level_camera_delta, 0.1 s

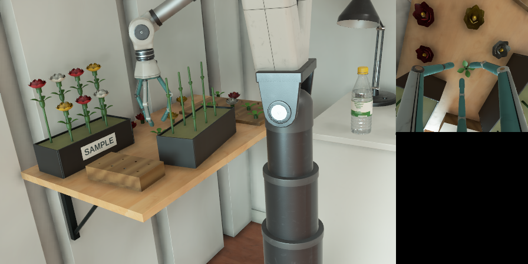R -190 444 1347, 0 100 0, 77 0 -64, 45, tips 0 -29 199, 25 14 199, -25 14 200. Base. Camera 498, -4 35 94, 99 10 0

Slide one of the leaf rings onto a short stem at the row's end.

R501518498499500501501t500501500i500500500m500500500 B500500500
